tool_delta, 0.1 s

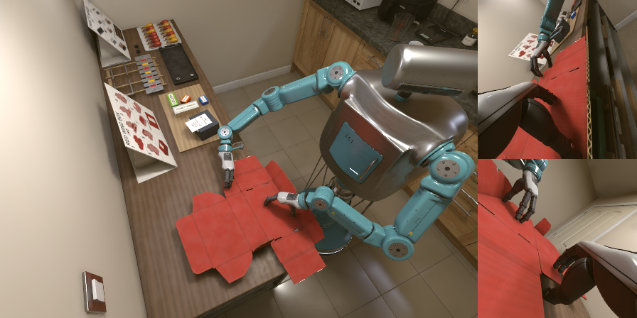R -61 986 537, -13 80 -58, 17 -56 -81, 44, tips 15 18 125, 21 76 125, 4 77 125. L 169 1000 421, -21 97 -10, 90 15 -42, 96, tips 15 13 123, 21 -106 124, 4 -107 125. Base. Camera 1897, -1 83 56, 100 1 0

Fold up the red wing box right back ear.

R507516510500500500502t500498500i500499500m500500500 L500501504501500500499t500498501i500500500m500500500 B500500500
